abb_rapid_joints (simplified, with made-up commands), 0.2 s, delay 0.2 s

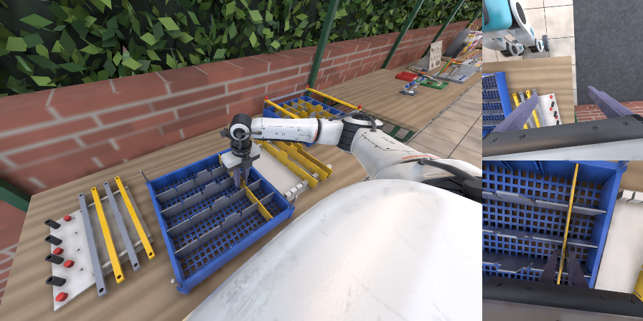R joints 60 57 -70 103 -107 88 48, 447 -299 48, 1 0 -100, -8 -100 0, 22. L joints 122 78 -97 116 107 -109 41, 350 370 298, 0 0 -100, 0 100 0, 128. Torso joints 387. Base. Head -38 44. Camera 134 -51 559, 56 -45 -70, -62 -78 0
T_ROB_R: MoveAbsJ [59.6,56.6,-69.7,102.6,-107.4,87.9,48.0], v10, fine, tool0;
T_ROB_R: g_MoveTo 22.4;
T_ROB_L: MoveAbsJ [121.7,77.7,-96.6,115.8,107.3,-108.8,40.8], v10, fine, tool0;
T_ROB_L: g_MoveTo 128.0;
Set_torso [386.9];
Set_base [0.0,0.0,0.0];
Set_head [-38.5,44.3];

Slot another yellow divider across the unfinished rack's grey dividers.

T_ROB_R: MoveAbsJ [60.0,56.8,-69.5,102.8,-107.2,88.3,48.0], v20, fine, tool0;
Set_base [-0.1,0.0,0.0];
